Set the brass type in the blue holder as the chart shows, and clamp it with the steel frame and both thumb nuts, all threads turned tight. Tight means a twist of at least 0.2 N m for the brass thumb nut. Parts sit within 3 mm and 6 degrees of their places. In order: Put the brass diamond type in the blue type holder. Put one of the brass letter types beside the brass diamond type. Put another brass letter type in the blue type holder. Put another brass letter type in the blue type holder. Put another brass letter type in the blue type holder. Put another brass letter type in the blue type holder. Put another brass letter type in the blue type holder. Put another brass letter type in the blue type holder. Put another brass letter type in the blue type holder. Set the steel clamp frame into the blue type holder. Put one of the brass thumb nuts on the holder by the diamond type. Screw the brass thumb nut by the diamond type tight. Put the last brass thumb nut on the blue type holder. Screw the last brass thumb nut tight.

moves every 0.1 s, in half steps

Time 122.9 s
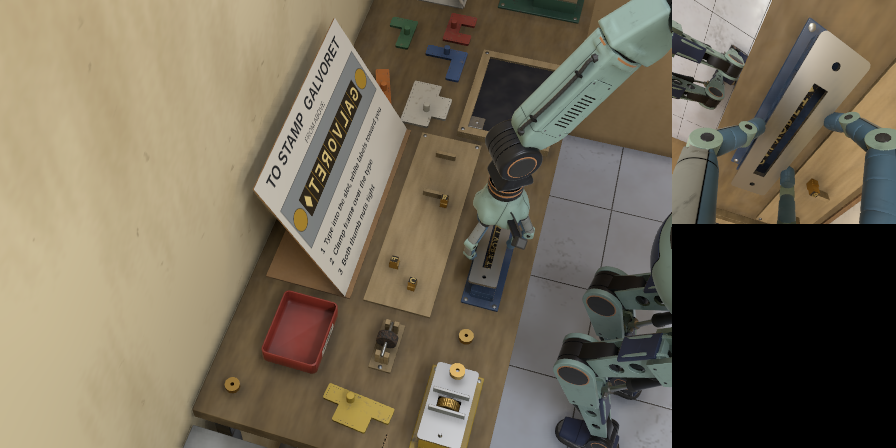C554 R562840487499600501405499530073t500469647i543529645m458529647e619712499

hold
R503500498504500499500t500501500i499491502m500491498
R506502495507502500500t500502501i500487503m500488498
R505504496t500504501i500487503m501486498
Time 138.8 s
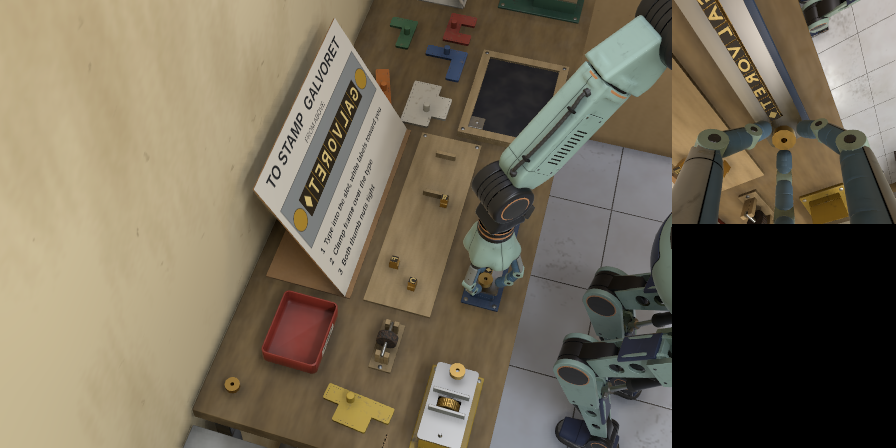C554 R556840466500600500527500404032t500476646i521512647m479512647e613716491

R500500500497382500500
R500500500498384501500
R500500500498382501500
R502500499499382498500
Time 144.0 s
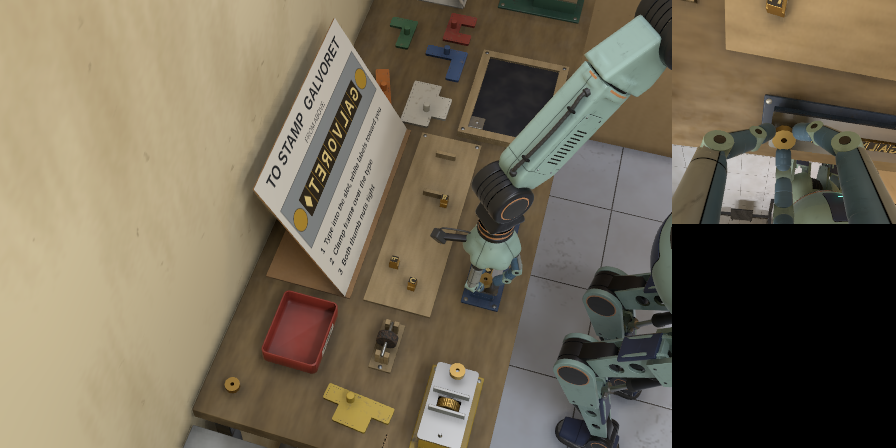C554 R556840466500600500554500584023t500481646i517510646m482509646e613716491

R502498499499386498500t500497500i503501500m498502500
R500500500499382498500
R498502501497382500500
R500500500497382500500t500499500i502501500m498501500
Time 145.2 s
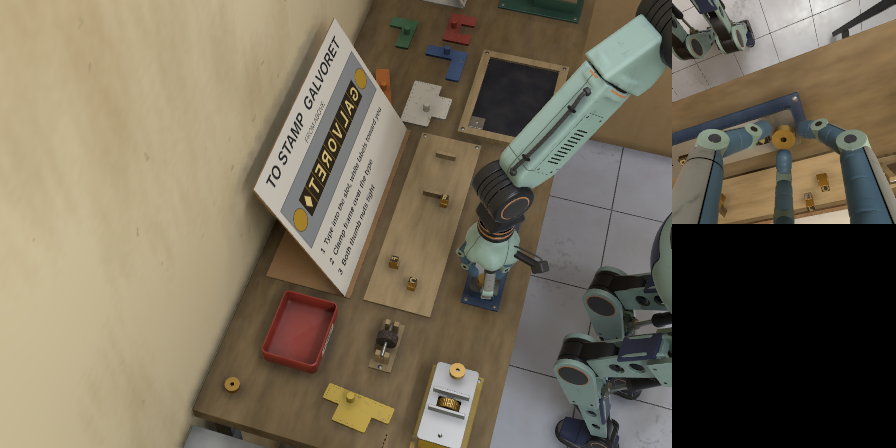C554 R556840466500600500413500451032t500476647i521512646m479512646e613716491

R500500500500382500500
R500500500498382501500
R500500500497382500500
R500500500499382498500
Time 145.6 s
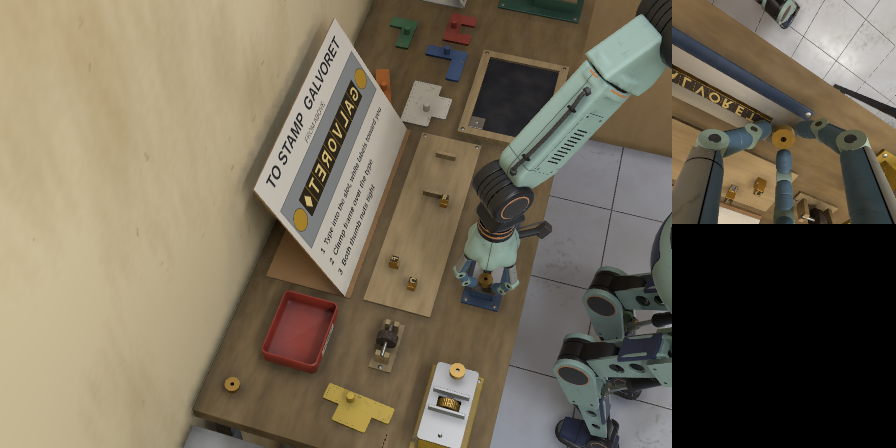C554 R556840466501600499483499401032t500476647i521512646m479512646e613716491

R500500500500380500500
R500500500500384500500
R500500500500382500500
R500500500497382500500
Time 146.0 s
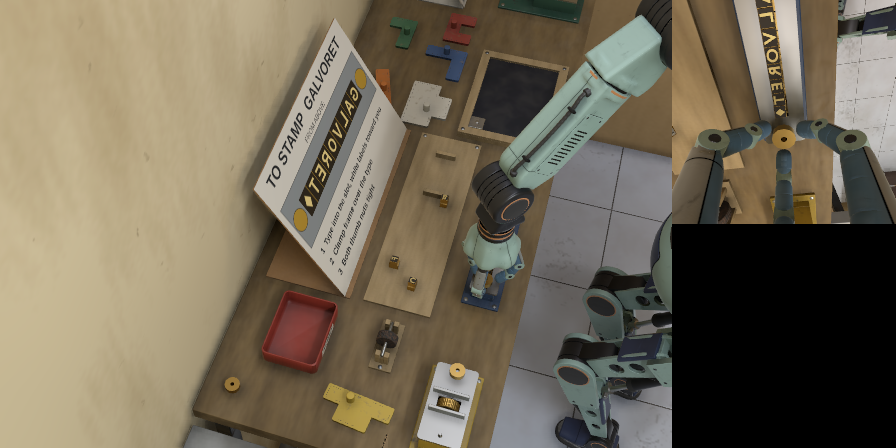C554 R556840466500600500565500424032t500476647i521512646m479512646e613716491

R500500500497382500500
R500500500498380501500
R500500500500380500500
R500500500500390500500
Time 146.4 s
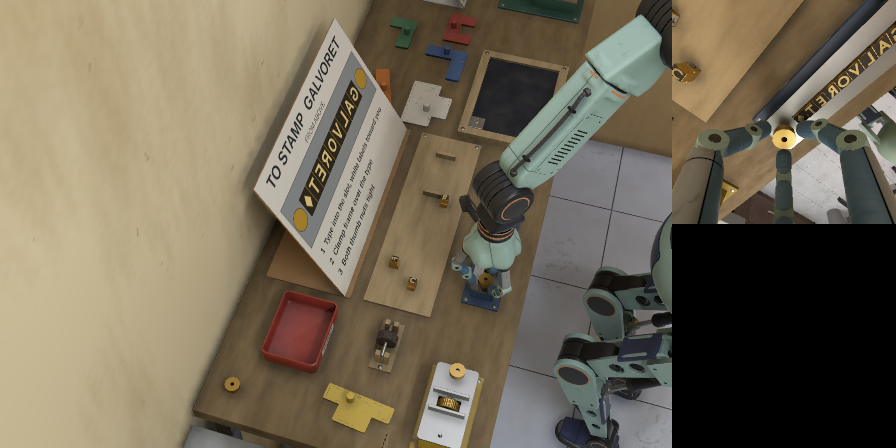C554 R556840466500600500600500502032t500476647i521512646m479512646e613716491

R500500500499434498500
R500500500500474500500
hold
hold
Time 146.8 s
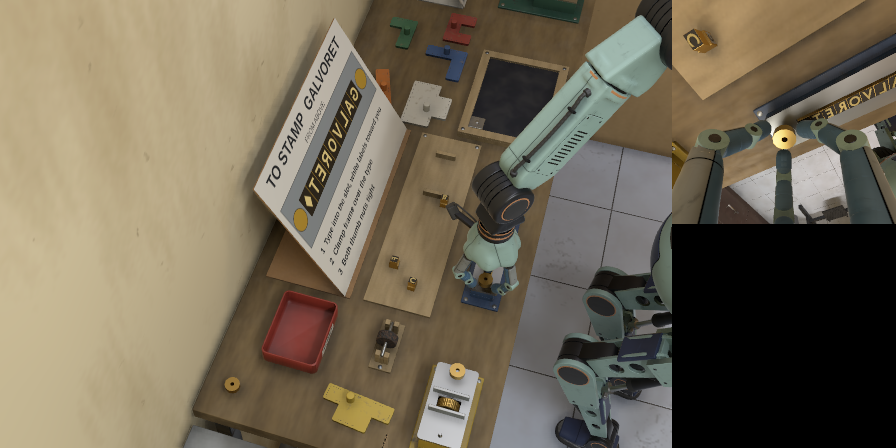C554 R556840466500600500597500523032t500476647i521512646m479512646e613716491

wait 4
R500502500
hold
hold
hold
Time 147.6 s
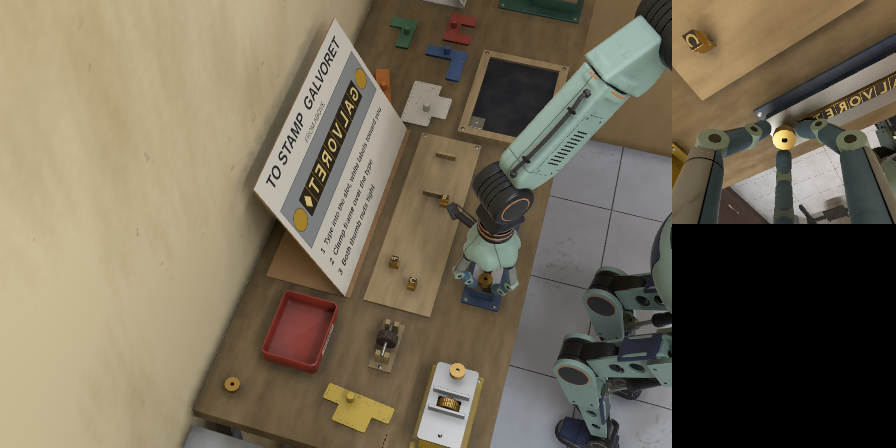C554 R556840466500600500597500523032t500476647i521512646m479512646e613716491

R500500500500508500500t500505500i496498500m504498500
R500500500500522500500
R500500500500560500500t500506500m504498500
R500500500500598500500t500502500i499500500m501499500
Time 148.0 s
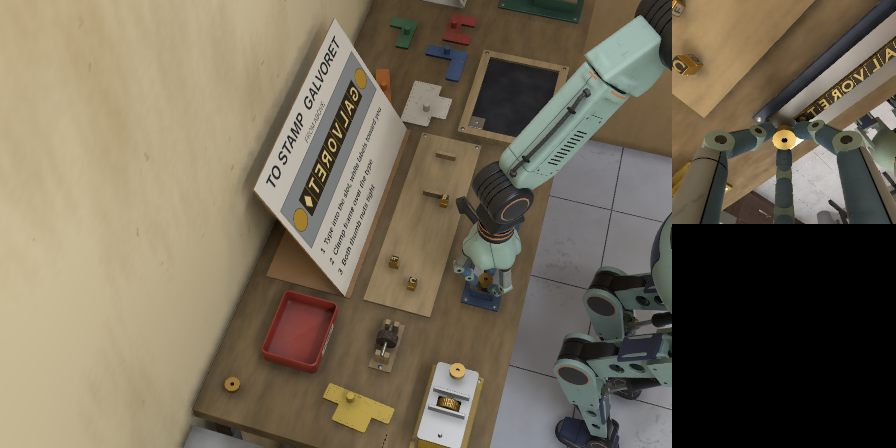C554 R556840466500600500600500500024t500480647i518510647m483510647e613716491

R500500500500614500500t500507497i491495496m508495496
R500500500503618500500t500513493i483490491m516491491
R500500500503620500500t500515492i480489489m519489489
R500498500500620500500i483491490m517490490
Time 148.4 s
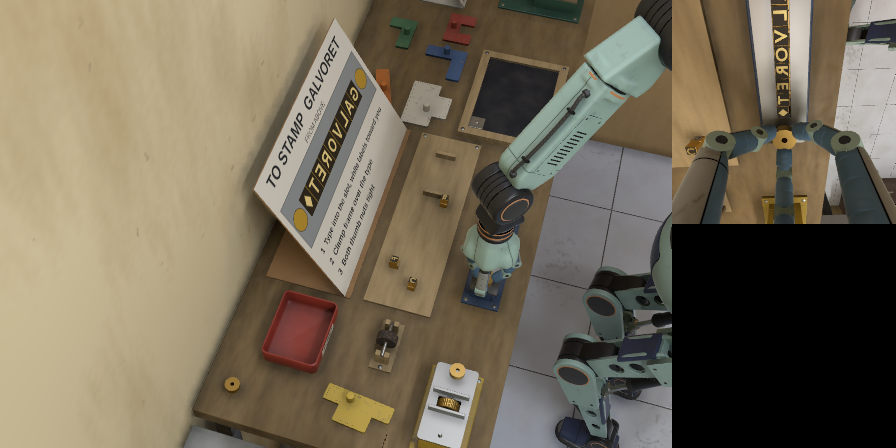C554 R556840466500600500556500417020t500482646i516509646m485509645e613717491

R500498500500618500500t500513493m515491491
R500498500503618500500t500513494
R502498499503618500500
R502498499500618500500
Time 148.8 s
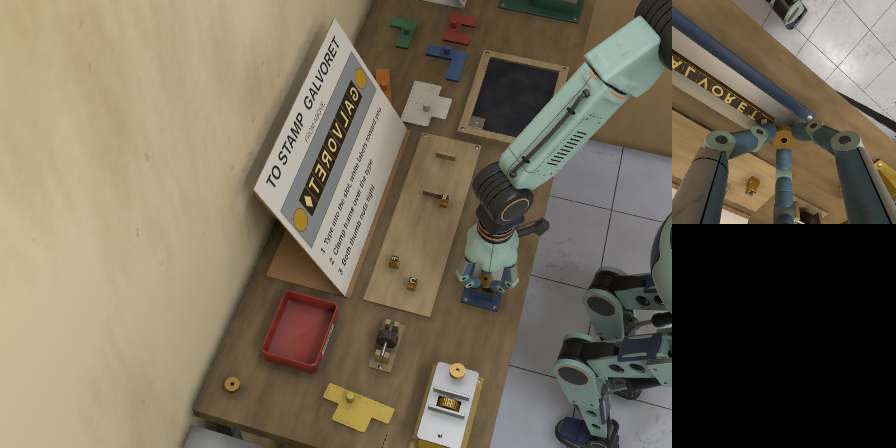C554 R556840466500600500471500404020t500482646i516509645m485508645e613717491

R500498500500618500500
R500498500503620500500
R500498500503620500500
R500498500501618502500
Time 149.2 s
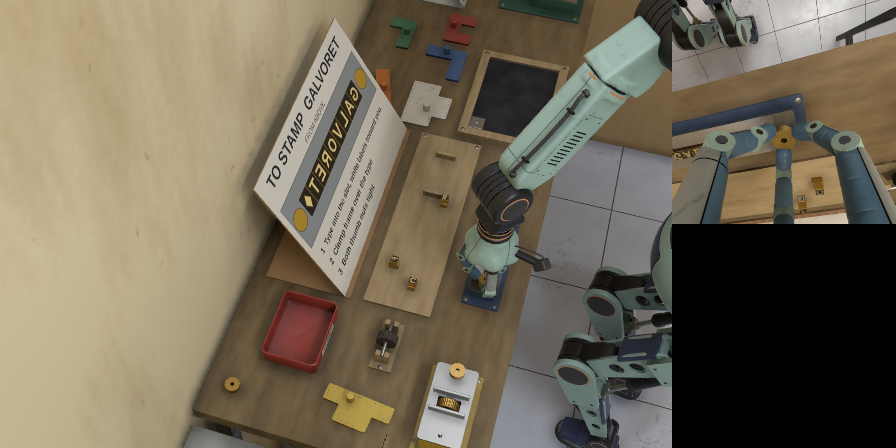C554 R556840466501600500412501453020t500482646i516509645m485509645e613717491

R500498500501618502500
R500498500500618500500
R500498500500620500500
R500498500501620502500
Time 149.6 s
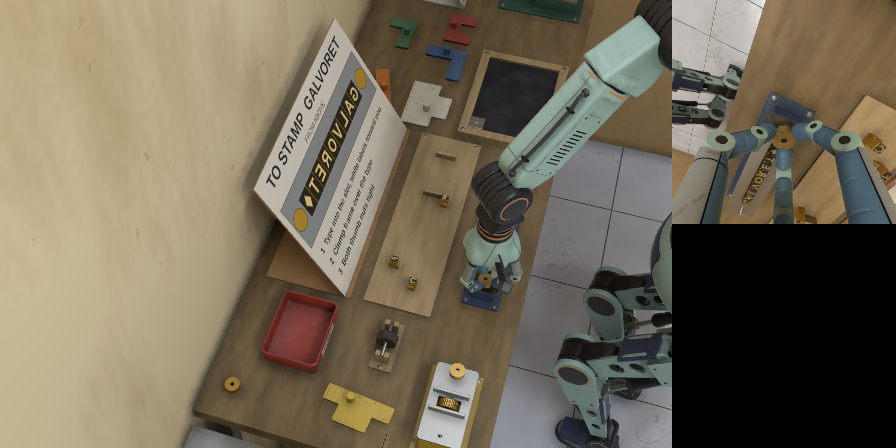C554 R556840466501600500413501548020t500482646i516509645m484509645e613717491

R500498500501618502500
R500498500501620502500
R499498498502620499500
R499498498502618499500
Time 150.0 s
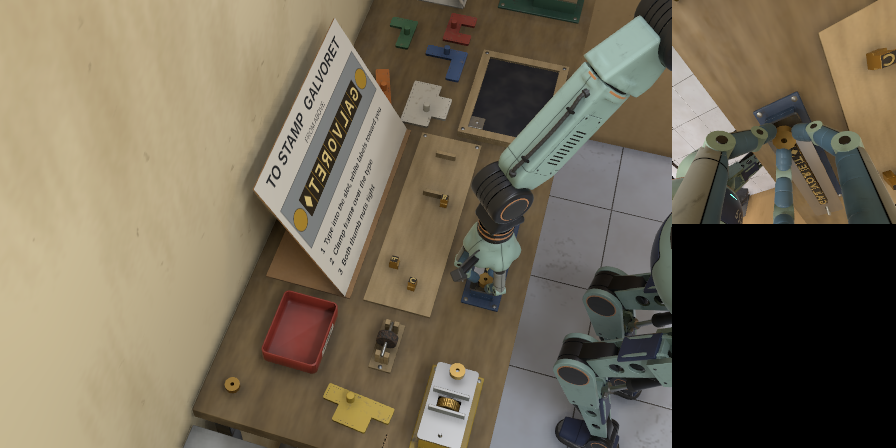C554 R556841466501600500483500599020t500482646i515509645m484509646e613717491

R500498500501618502500
R500496500501618502500i485491491
R500496500503620500500
R500498500503610500500
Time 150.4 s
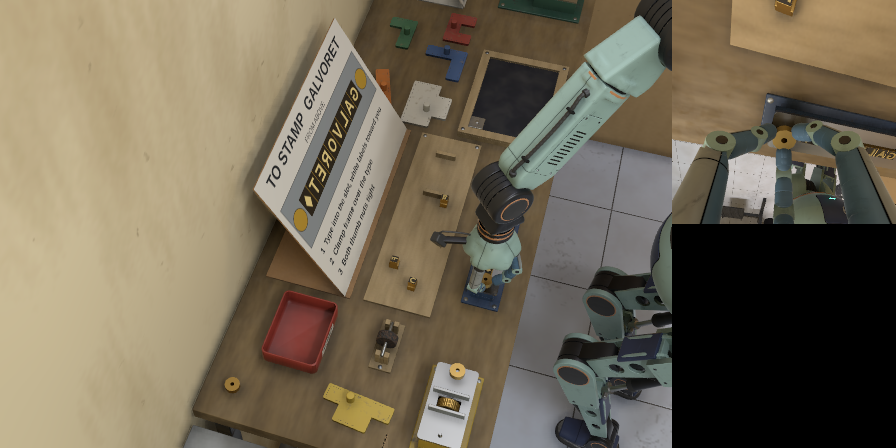C554 R556840466501600500565500576020t500482646i516509645m484509646e613717491

R500498500500570500500
R500496500500526500500
hold
hold
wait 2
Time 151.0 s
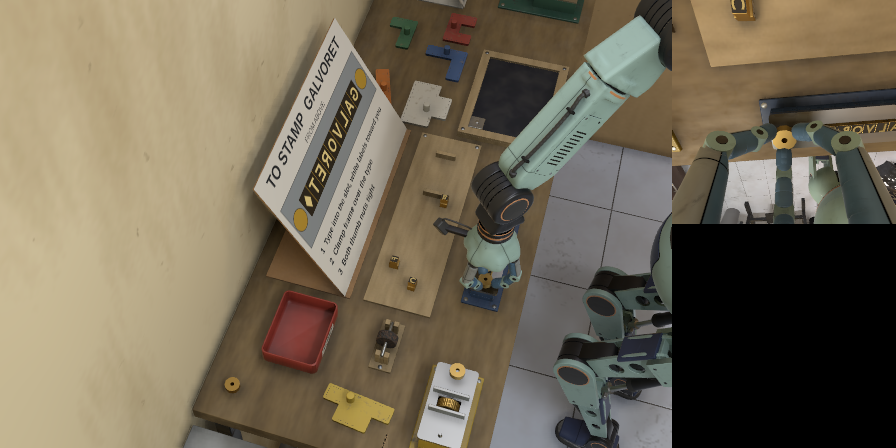C554 R556840466501600500579500561020t500482646i516509645m484509646e613717491

R500496500
R500494500
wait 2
R500494500500488500500t500510495i488493494m512494494
R500494500500470500500t500503498i496498498m504498498
R500494500498434501500t500499500i501500500m499501500
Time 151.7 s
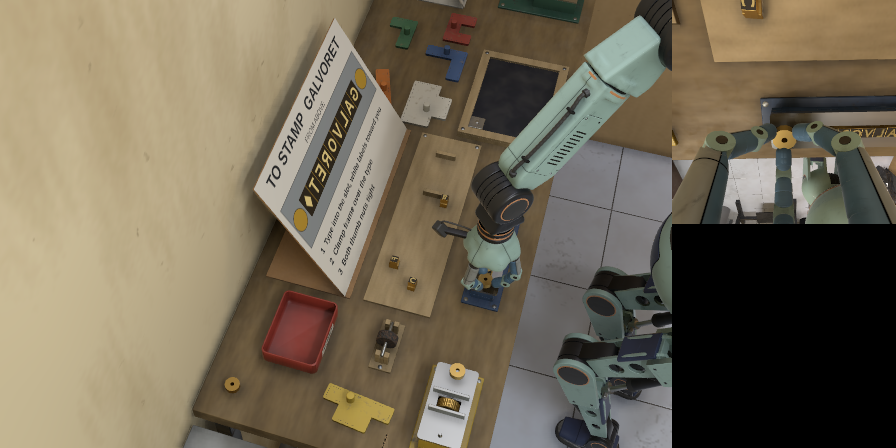C554 R556840466501600500573500569021t500482646i516510646m484509646e613716491

R500496500497402500500t500497500i503501500m498502500
R501498502499386498500t500496500i503501500m498502500
R500500500500382500500
R500500500498380501500t500497500i501500500
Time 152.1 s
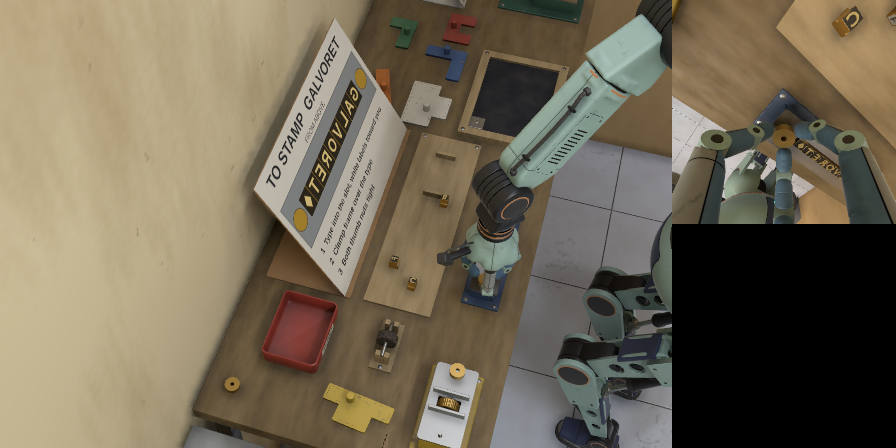C554 R556840466500600500501500600027t500478646i519511646m481511646e613716491

R500500500499384498500i501500500m499501500
R501500502499382498500i501500500m499501500
R500502500499382498500m498501500
R500500500497382500500i501501500
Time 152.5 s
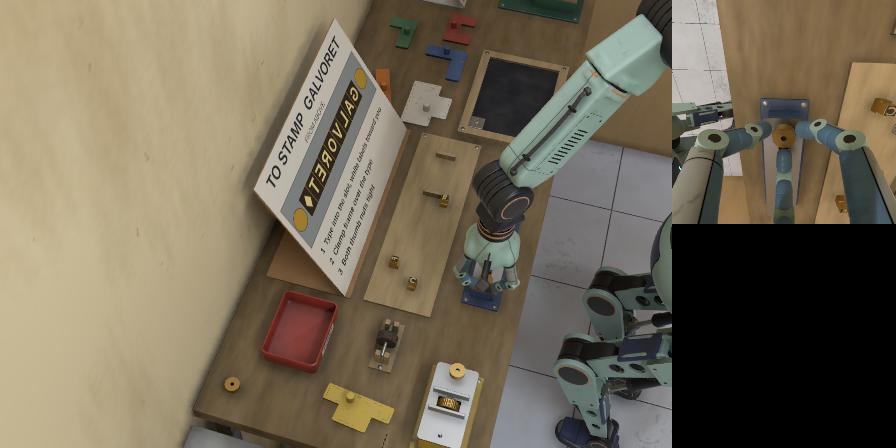C554 R556840466500600500423500564030t500477646i520511646m480512646e613716491

R500500500497382500500t500499500
R500500500500384500500i501501501
R500500500500382500500
R500500500499382498500
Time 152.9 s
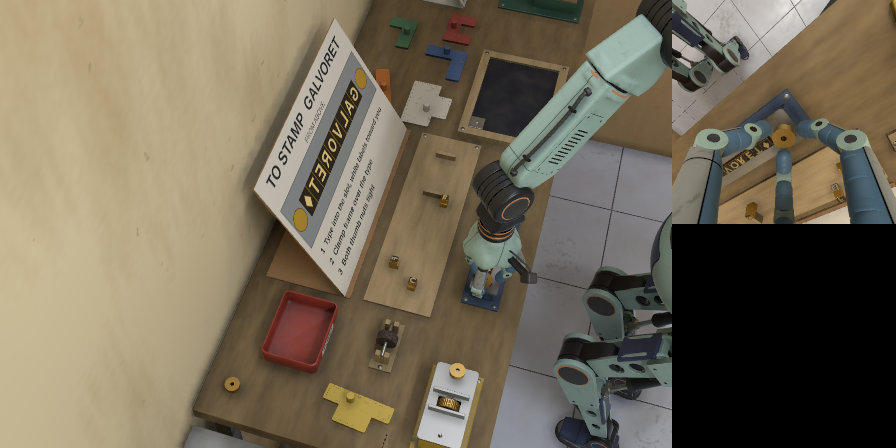C554 R556840466500600500400500492032t500476646i521512646m479512646e613716491

R500500500499384498500
R500500500497382500500
R500500500497382500500
R500500500500384500500
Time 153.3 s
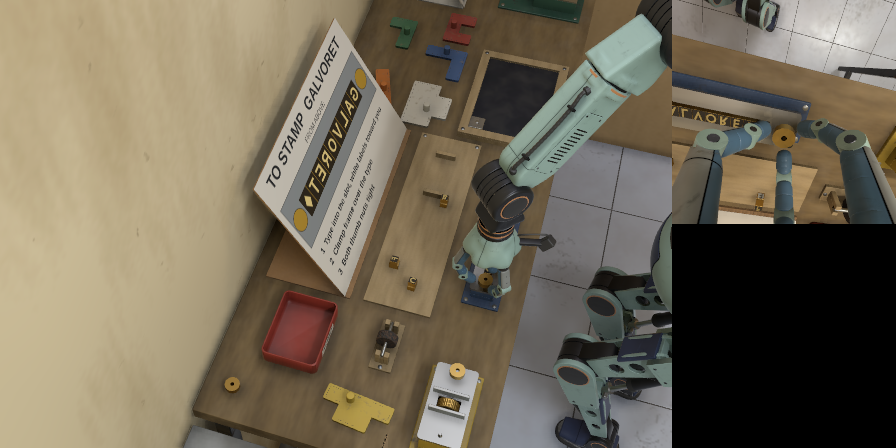C554 R556840466501600499443500418033t500476646i521512647m479512646e613716491

R500500500500382500500
R500500500497382500500
R500500500497382500500
R500500500500382500500
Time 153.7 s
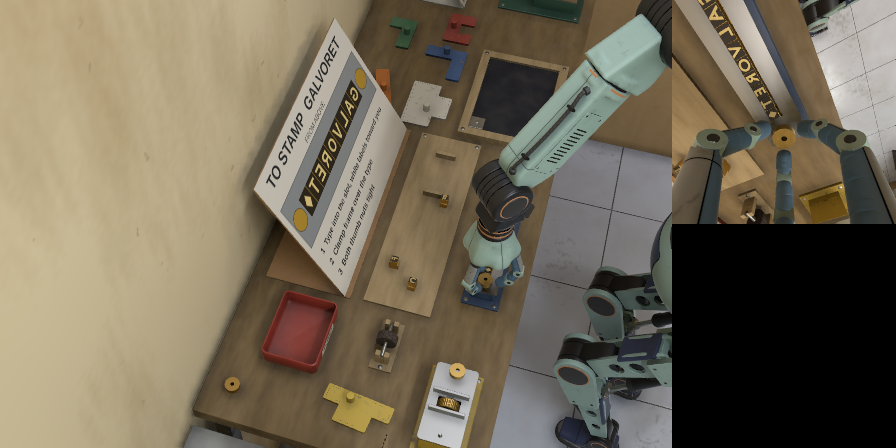C554 R556840466501600499527499404033t500476646i521512647m479512646e613716491

R500500500500380500500
R499500498497382500500
R500500500497382500500
R500500500498384501500
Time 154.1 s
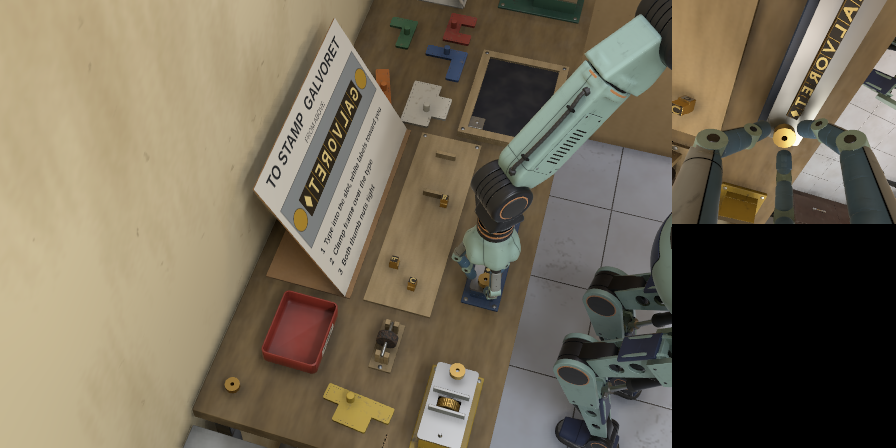C554 R556840466501600500592499460033t500476646i521512647m479512646e613716491

R500500500498390501500
R500500500500430500500
hold
R500500500500496500500
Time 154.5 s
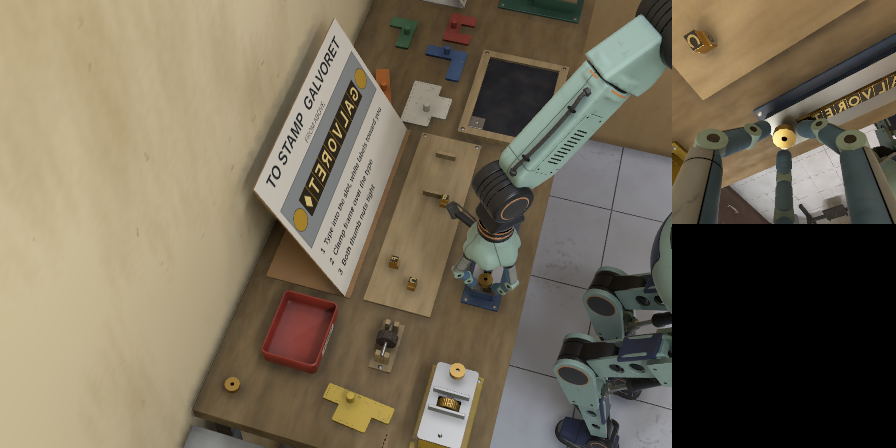C554 R556840466500600500597500523033t500476646i521512647m479512646e613716491

hold
hold
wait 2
R500502500
hold
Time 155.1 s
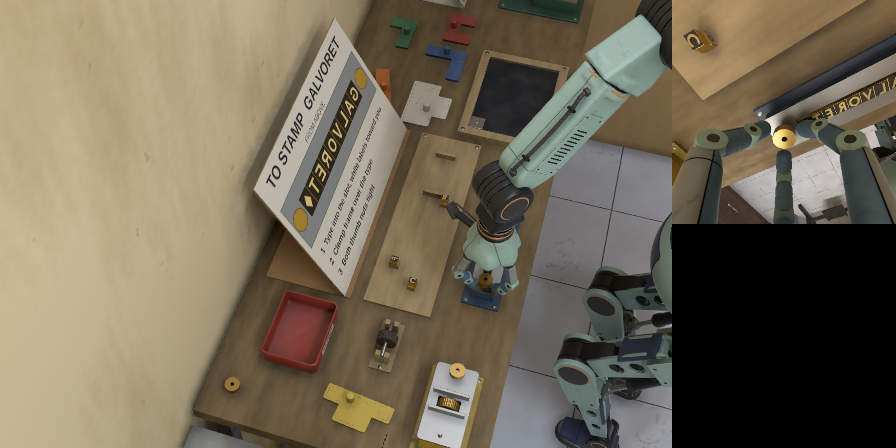C554 R556840466500600500597500523033t500476646i521512647m479512646e613716491

R500502500
hold
hold
R500500500500508500500t500504501i495497500m503498501
R500500500500522500500
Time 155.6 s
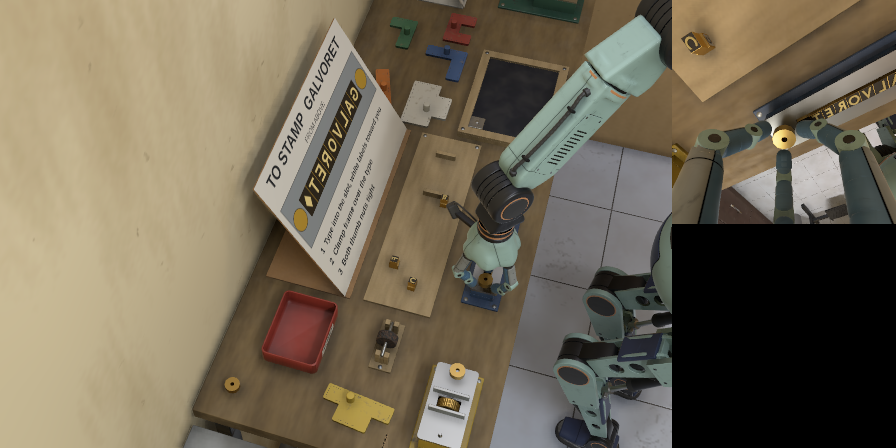C554 R556840466500600500598500521031t500476646i520512647m479512646e613716491

R500500500500560500500t500504500m504498500
R500500500500598500500i498499499m502499499
R500500500503616500500t500506497i492496496m507496496
R502500499503620500500t500510495i486492492m513492493
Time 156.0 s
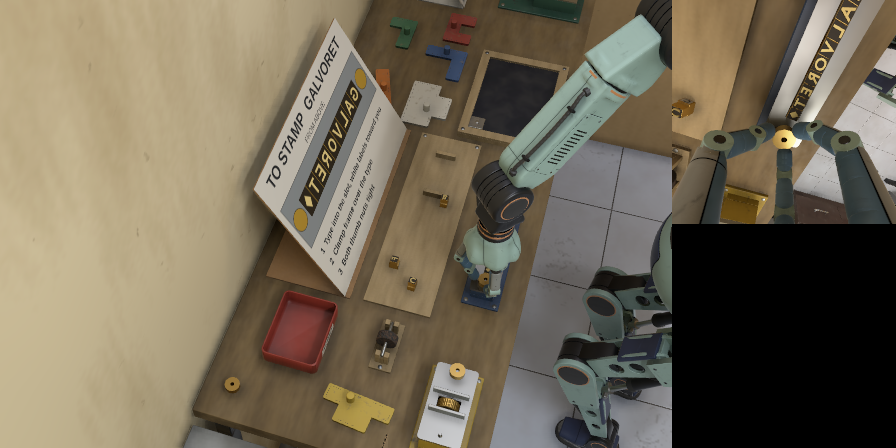C554 R556840466500600500586500449022t500481646i517509646m483510646e613716491

R500500497501618502500t500515493i480489488m519488489
R499500498500618500500t500518491i477488486m521487487
R500500500500618500500t500518491i476488485m521487487
R500498500502620499500
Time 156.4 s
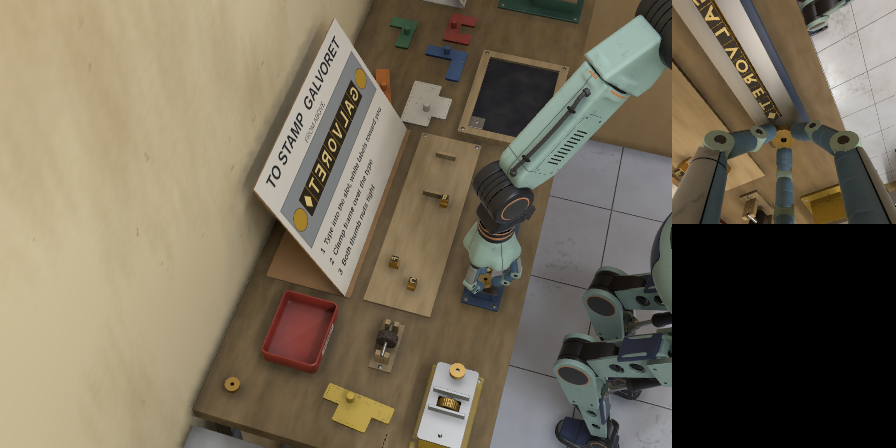C554 R556840466500600500515500401019t500482646i516508646m485509645e613716491

R500498500502618499500i477489486
R500500500503620500500t500517491m520488487
R500498500501620502500
R500498500501618502500t500516492i479489487m519488488
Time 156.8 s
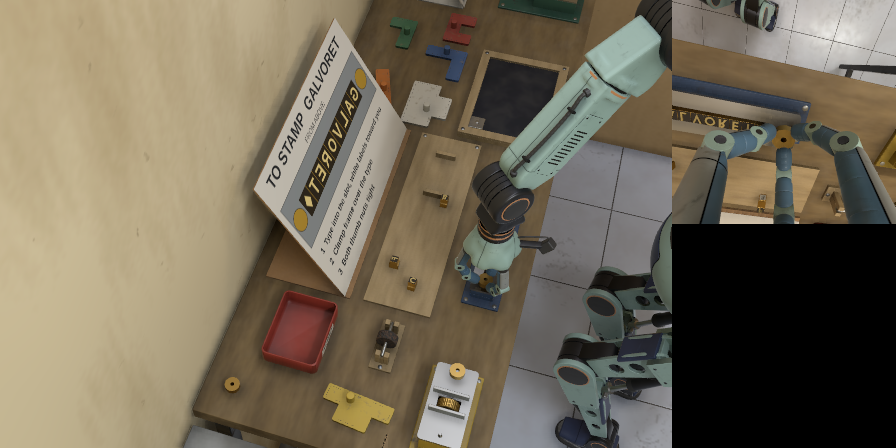C554 R556840466500600500432500426019t500482646i515508646m485509645e613716491

R500498500500620500500
R500498500500620500500
R500498500502620499500
R500498500503616500500i480489488m519489489
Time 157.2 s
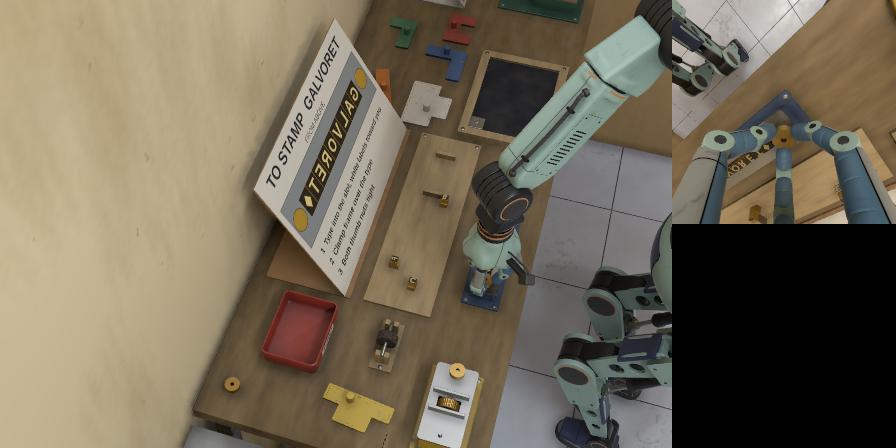C554 R556840466501600500400501507019t500482646i515508646m484509645e613717491

R500498500501618502500
R500498500501620502500
R500498500500618500500
R500498500500620500500
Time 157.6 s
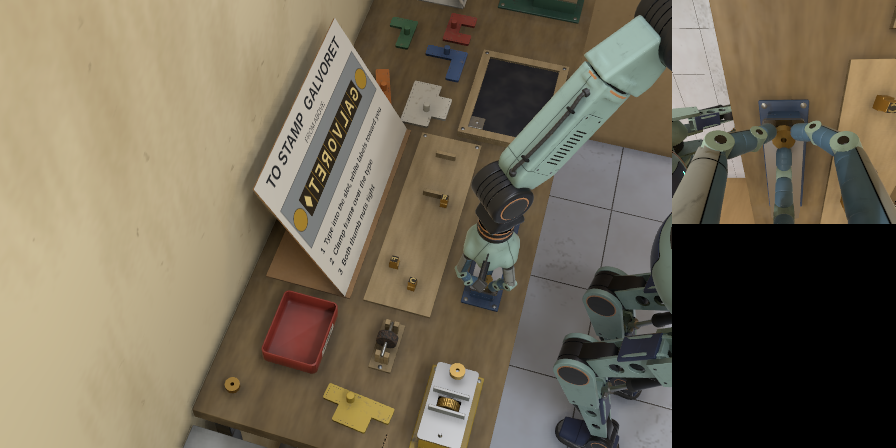C554 R556840466500600500443501582019t500482646i515508646m484509646e613716491

R500498500503618500500
R500498500503618500500
R500498500501618502500
R500498500501620502500
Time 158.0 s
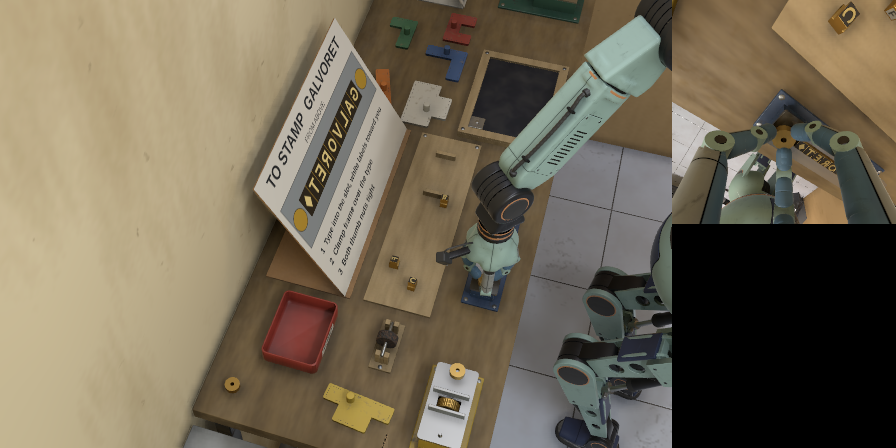C554 R556840466500600500528500596019t500482646i515508646m484509646e613716491

R502498499500620500500t500515493i481490489
R502498499500610500500
R500498500502570499500
Rt500514493m518489489
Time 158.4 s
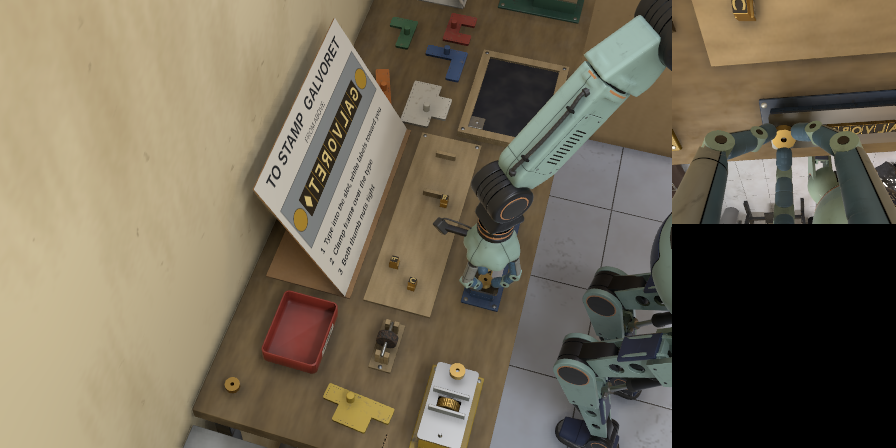C554 R556840466501600500579500561019t500482646i515508646m484509646e613716491

hold
Ri482490489
Ri482490490m517490490
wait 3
R500496497
hold
R500498500
hold
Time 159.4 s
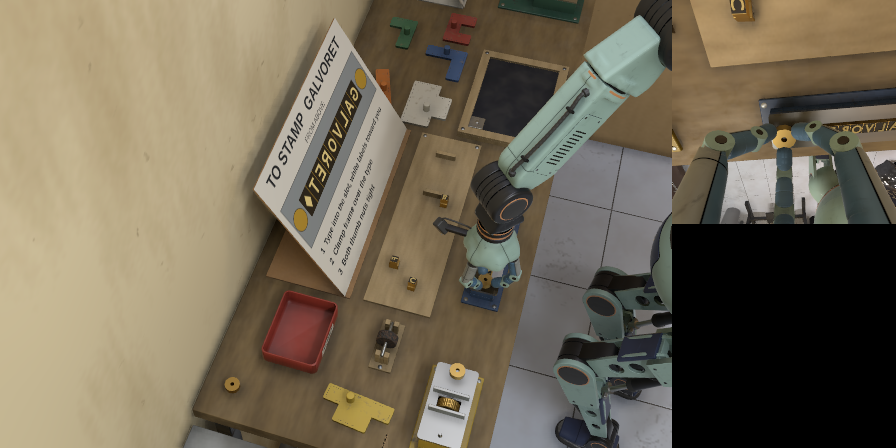C554 R556840466501600500580499560020t500482646i516509646m485509646e613717491

R500498500500494500500t500507497i491495495m509495496
R500498500500484500500t500501500i500500501m501500500
R502498499498456501500t500498500i502501500m498501500
R502498499498416501500t500496500i504502500m497502500
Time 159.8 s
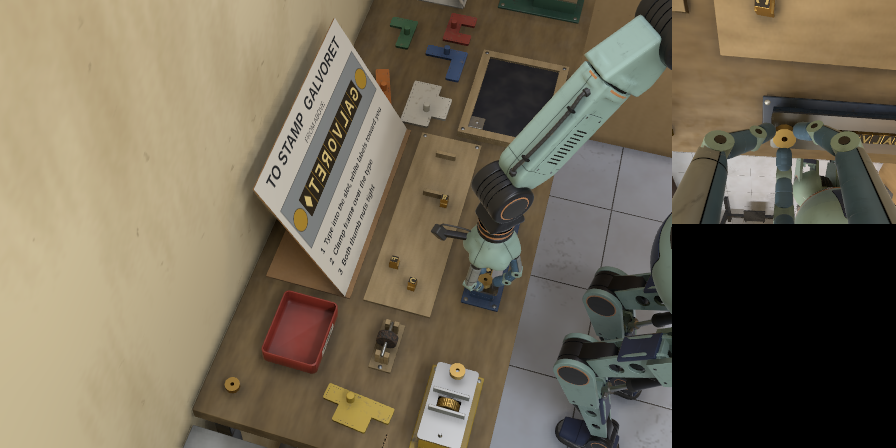C554 R556840466500600500562500578024t500481646i517511647m483510646e613716491

R500498500500390500500
R500500500499382498500
R500502500499382498500i502501500
R500500500497382500500t500499500m499501500
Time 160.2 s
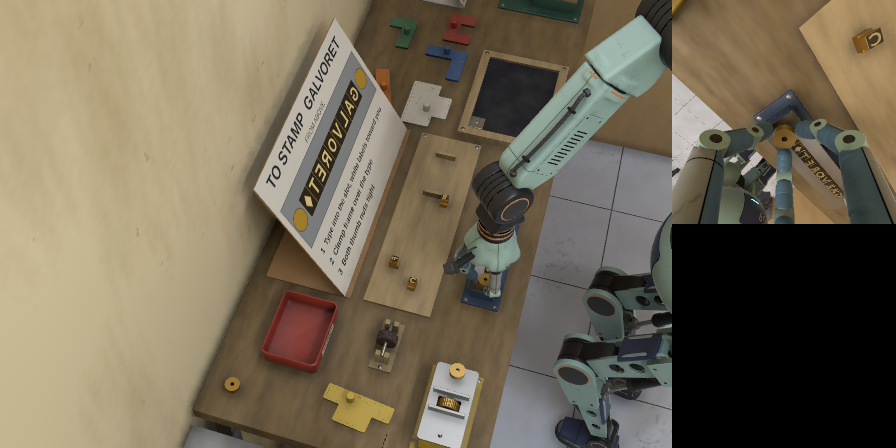C554 R556840466500600500480500598029t500478646i520512647m481511646e613716491

R500500500497382500500t500498500m499501500
R500500500497384500500
R500500500500382500500m499500500
R500500500500382500500
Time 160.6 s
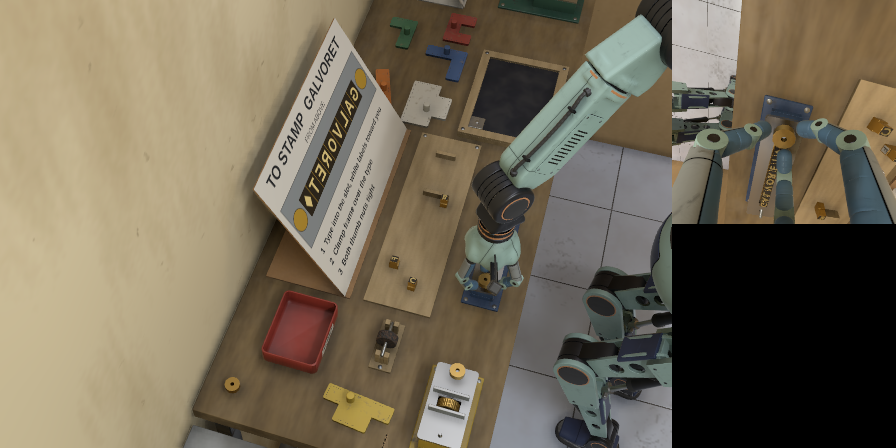C554 R556840466500600500411500546032t500476646i521512647m480512646e613716491

R500500500499382498500
R498500501499382498500
R498500501497382500500
R500500500497382500500
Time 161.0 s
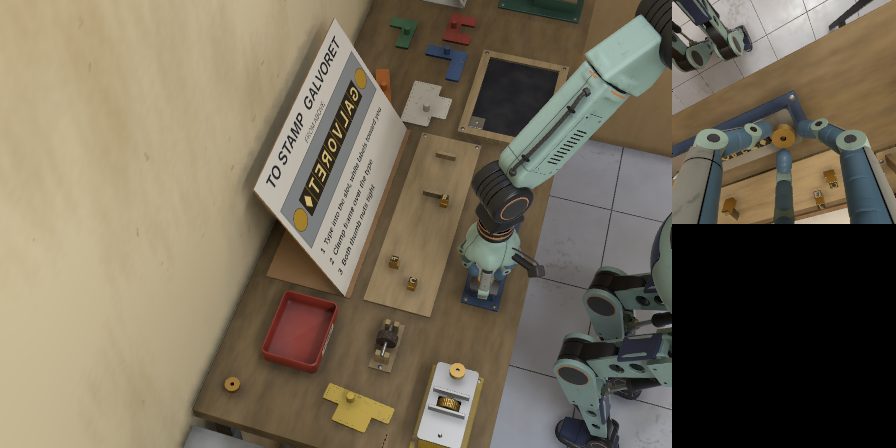C554 R556840466500600500408500461032t500476646i521512647m479512646e613716491

R500500500500382500500
R500500500500382500500
R502500499499384498500
R500500500499382498500
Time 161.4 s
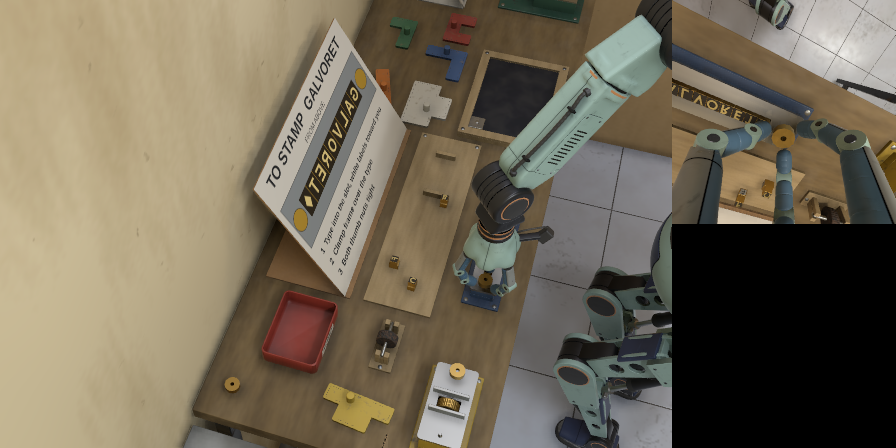C554 R556840466501600500472500404032t500476646i521512647m479512646e613716491

R500500500497382500500
R500500500497382500500
R500500500498382501500
R500500500500382500500
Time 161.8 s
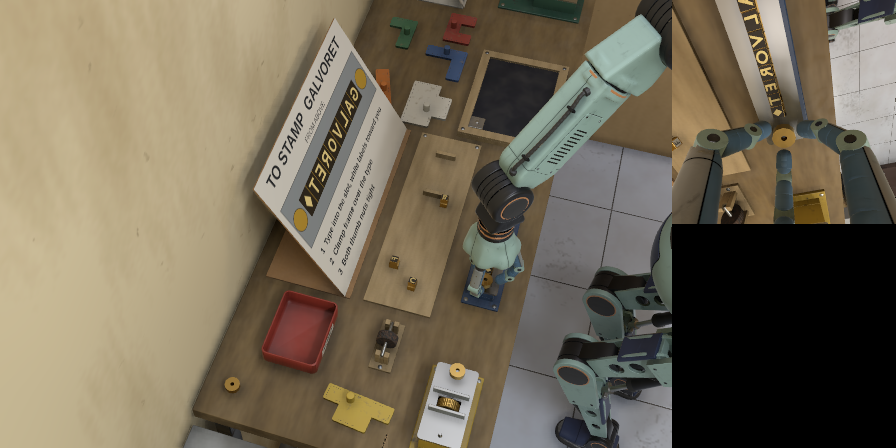C554 R556840466500600500557500418032t500476646i521512647m479512646e613716491

R500500500500382500500
R500500500497384500500
R500500500497382500500
R500500500500380500500
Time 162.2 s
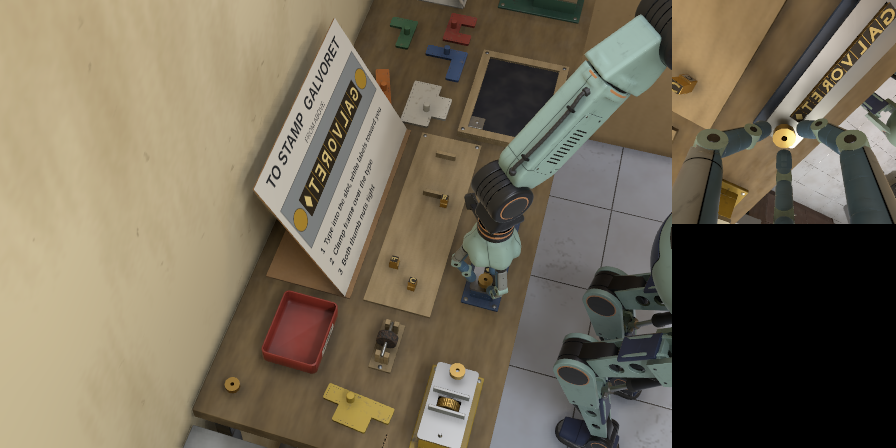C554 R556840466501600500600499492032t500476646i521512647m479512646e613716491

R500500500500410500500
R500500500500456500500
hold
hold
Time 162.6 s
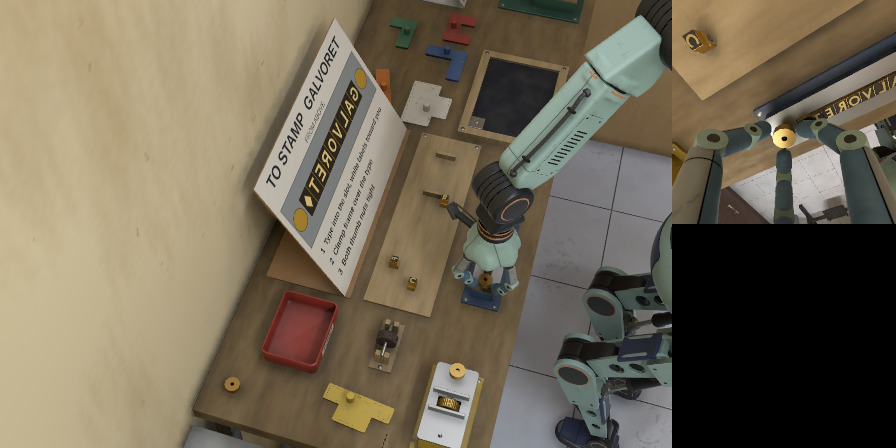C554 R556840466500600500597500522032t500476646i521512647m479512646e613716491

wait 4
R500502500
hold
hold
hold
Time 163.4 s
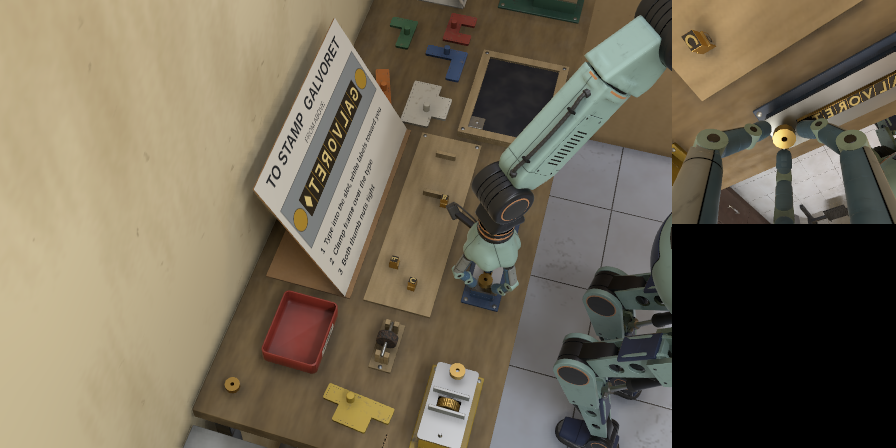C554 R556840466500600500598500522032t500476646i521512646m479512646e613716491

R500500500500508500500t500504500i496498500m504498500
R500500500500522500500
R500500500500560500500i496498500
R500500500500598500500t500504500i497498500m503498500
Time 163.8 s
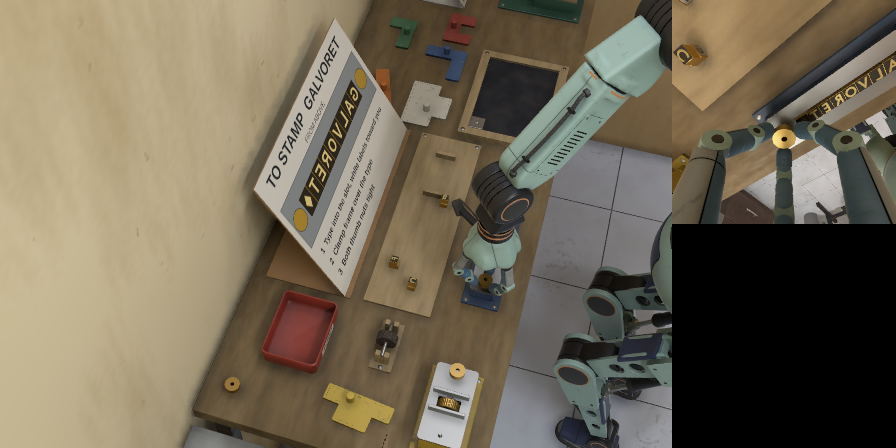C554 R556840466500600500600500500025t500480646i518510647m483510646e613716491

R500500500501614502500t500505498i492496496m507496496
R500500500501616502500t500513494i482490490m517490490
R500500500502620499500t500519490i474486483m525485483
R500498500502618499500t500517491i476487485m522486486
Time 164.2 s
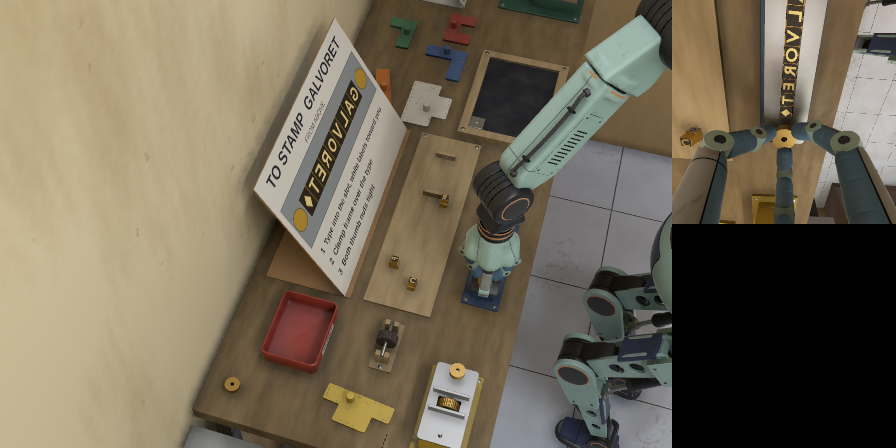C554 R556840466500600500564500423019t500482645i516508646m485509645e613717491

R500498500501618502500i477488485m521487486
R500498500501620502500i478489486m520487487
R500498500502618499500
R500500500502618499500t500515492
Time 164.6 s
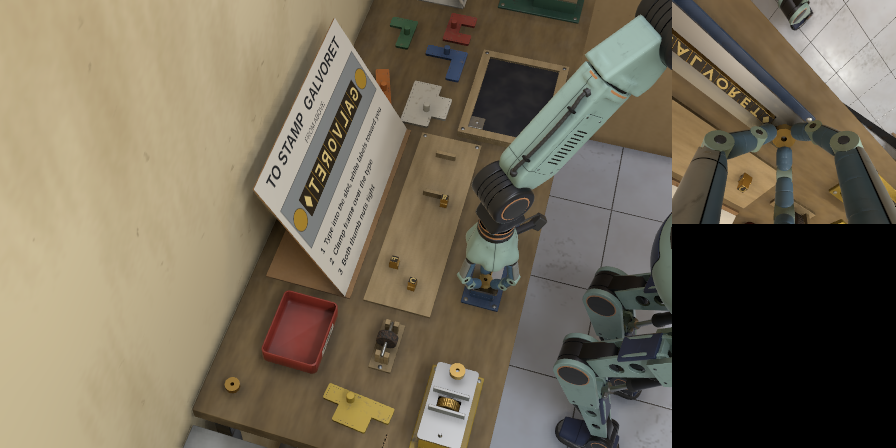C554 R556840466500600500482500402019t500482645i516508646m485509645e613716491

R500500500501620502500
R500500500501618502500
R500498500500618500500
R500498500500618500500
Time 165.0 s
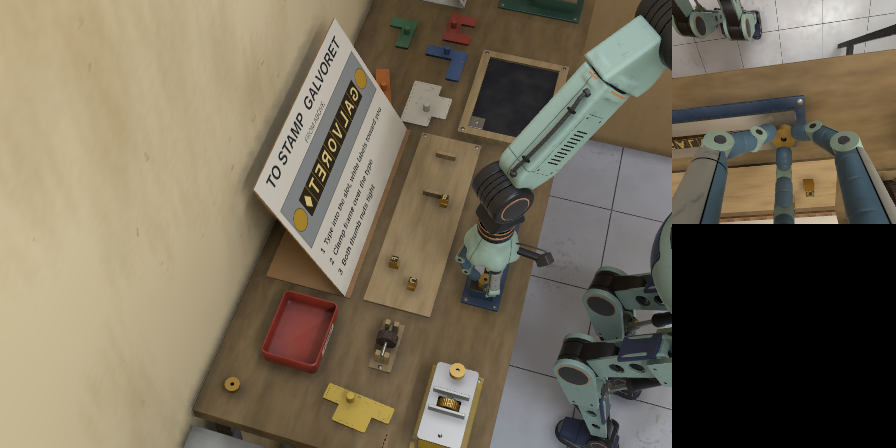C554 R556840466500600500412500452019t500482645i515508645m485509645e613716491

R500500500502620499500
R500500500503620500500
R500500500501620502500
R500500500501618502500t500516491
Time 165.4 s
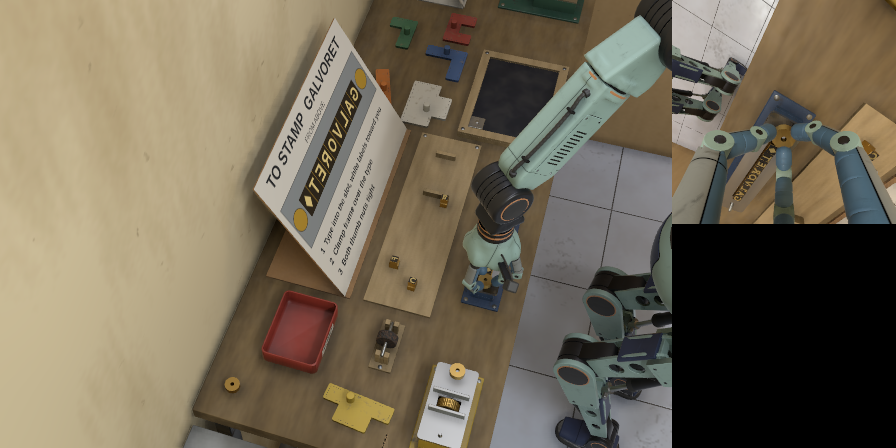C554 R556840466501600500404500529019t500482645i515508645m485509645e613716491

R500500500500618500500
R500500500500618500500
R500498500503616500500t500517491i477488485m522487486
R500498500503618500500
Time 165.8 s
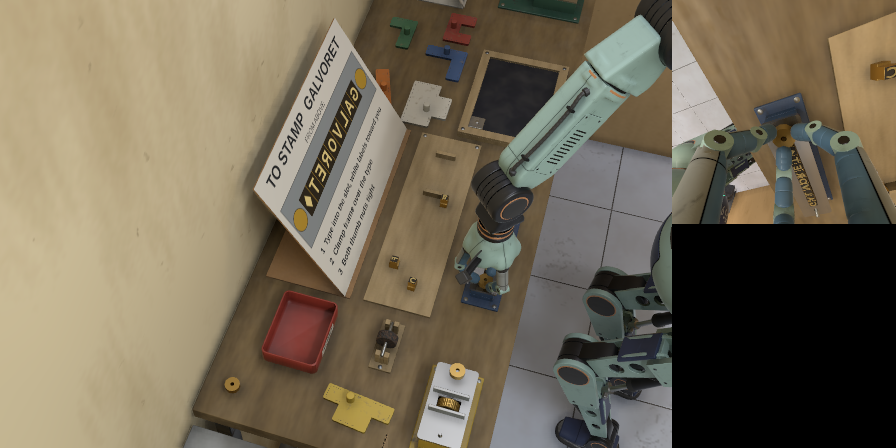C554 R556840466501600500472500596018t500483645i515508645m485508645e613716491

R500500500501618502500
R500506497501618502500t500511494i481489487
R500506497502618499500i480489487
R499506498502610499500i480489487
